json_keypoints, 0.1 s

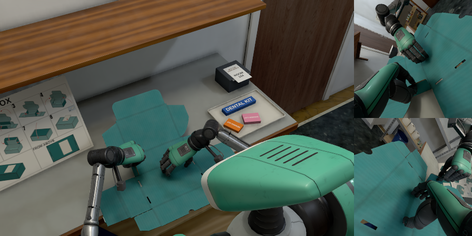R 528 -50 18, 27 2 -96, 2 100 2, 62, tips 15 8 124, 21 85 125, 4 86 125, -12 86 122, -27 88 110. L 584 93 75, 39 -8 -92, 2 100 -8, 0, tips 14 -41 122, 17 -52 122, 7 -45 63, -10 -43 56, -22 -42 51. Base. Camera -205 362 1110, 62 -35 -70, -50 -87 -1
{"right": {"points": [495.5, -51.7, 133.7, 527.3, -91.1, 17.3, 529.1, -8.7, 19.2], "thumb": [15.0, 8.2, 124.1], "index": [21.0, 85.4, 125.3], "middle": [4.2, 85.8, 125.2], "ring": [-12.3, 86.0, 121.6], "little": [-27.3, 87.6, 109.6]}, "left": {"points": [536.6, 102.3, 184.9, 583.7, 102.9, 74.1, 583.3, 82.9, 75.7], "thumb": [13.7, -41.0, 121.6], "index": [16.9, -52.2, 122.4], "middle": [6.6, -45.0, 62.7], "ring": [-10.1, -42.6, 55.7], "little": [-21.9, -41.5, 51.0]}, "base": [0.0, 0.0, 0.000]}

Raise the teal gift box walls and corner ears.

{"right": {"points": [496.3, -49.4, 115.5, 526.4, -91.5, -0.4, 528.0, -8.8, -0.5], "thumb": [17.2, 10.2, 124.2], "index": [24.2, 90.3, 125.7], "ring": [-12.2, 86.1, 121.6], "little": [-27.1, 87.1, 109.4]}, "left": {"points": [510.8, 93.8, 169.1, 564.5, 96.6, 61.3, 566.2, 76.8, 63.5], "thumb": [20.2, -69.4, 106.1], "index": [23.2, -24.3, 104.9], "middle": [6.6, -44.6, 63.1], "ring": [-10.6, -42.2, 56.0], "little": [-21.4, -41.2, 51.3]}, "base": [0.0, -0.1, 0.000]}
